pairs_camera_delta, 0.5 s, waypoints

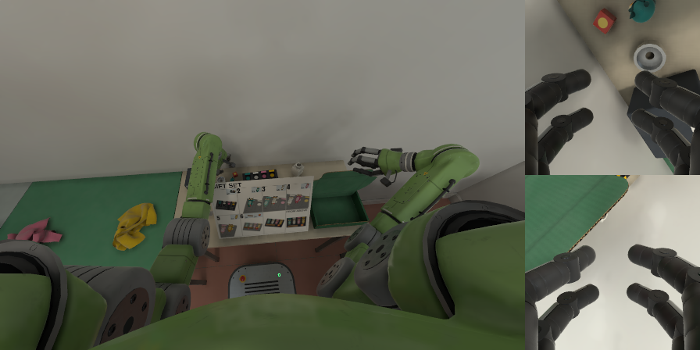R 356 -48 667, -54 -5 84, -68 -55 -48, 25, tips 18 -21 147, 18 21 147, -18 20 146, -18 -20 146. L -202 -49 858, -4 23 97, -47 86 -22, 34, tips 18 25 147, 18 -25 147, -18 -25 147, -18 25 147. Base. Head -5 58. Camera 1656, 0 -53 -85

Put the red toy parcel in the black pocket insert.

R: position x=+103 y=+140 z=+66 rotation rx=-8.6 ry=+8.5 rz=-24.6 grip=-1 thumb thumb_x=+0 thumb_y=+0 thumb_z=+0 index index_x=+0 index_y=+0 index_z=+0 middle middle_x=+0 middle_y=+1 middle_z=+0 ring ring_x=+0 ring_y=+0 ring_z=+0 | L: position x=+26 y=+8 z=+49 rotation rx=-4.1 ry=+6.2 rz=+30.4 grip=-1 thumb thumb_x=+0 thumb_y=+0 thumb_z=-1 index index_x=+0 index_y=+0 index_z=+0 middle middle_x=+0 middle_y=+0 middle_z=+0 ring ring_x=+0 ring_y=+0 ring_z=+0 | base forward=+0 left=+0 turn_left=+0.0
